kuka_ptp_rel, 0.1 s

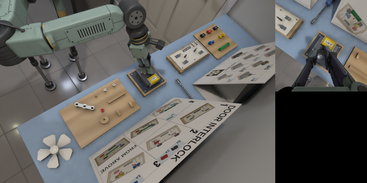R joints 14 102 -78 99 -93 81 43, 694 377 83, 30 30 -91, 71 -71 0, 21. Torso joints 591. Camera 979 96 642, -32 31 -90, 42 89 16

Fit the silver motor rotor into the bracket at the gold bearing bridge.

PTP_REL {A1 0.02, A2 0.53, A3 0.62, A4 -0.34, A5 0.65, A6 0.50, A7 -0.28}
GRIP(22.0)
